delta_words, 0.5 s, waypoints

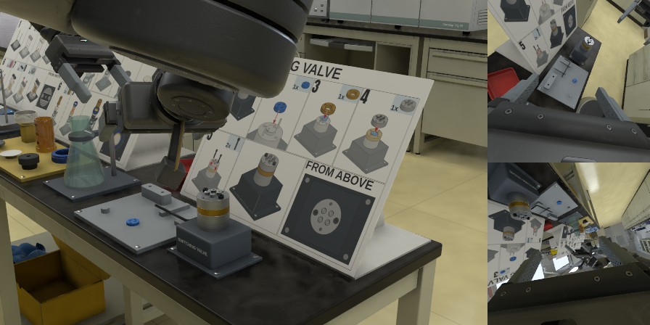R -115 204 737, -36 49 79, -92 -8 -37, 110. L -236 221 1041, 60 64 -48, -51 -15 -84, 110. Base. Camera 423, 0 32 95, 100 0 0

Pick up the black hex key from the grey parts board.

R left 9 up 21 away 46 tipnear 19 cw 12 tipleft 24 L right 0 B500500500
